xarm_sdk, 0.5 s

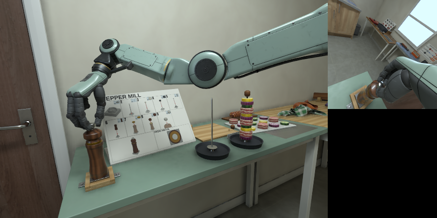R 810 135 201, 0 1 -100, 23 97 1, 17, tips 20 38 149, 31 74 150, 8 74 150, -14 51 70. Base. Camera 404 488 325, 40 -90 -19, -92 -39 -6
arm.set_servo_cartesian([810.4, 135.1, 201.4, 179.6, -0.1, 166.5])
arm.set_gripper_position(123)
arm.move_thumb(19.8, 38.3, 148.9)
arm.move_index(30.8, 73.9, 150.5)
arm.move_middle(8.3, 74.3, 150.0)
arm.move_ring(-13.6, 50.7, 69.7)
base.move(0.0, 0.0, 0.0)

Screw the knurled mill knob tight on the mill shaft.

arm.set_servo_cartesian([810.1, 134.8, 206.3, 179.6, 0.0, 166.5])
arm.set_gripper_position(3)
arm.move_thumb(20.9, 54.8, 143.9)
arm.move_index(29.8, 64.9, 147.5)
arm.move_middle(7.4, 67.3, 147.1)
arm.move_ring(-13.6, 52.1, 67.4)
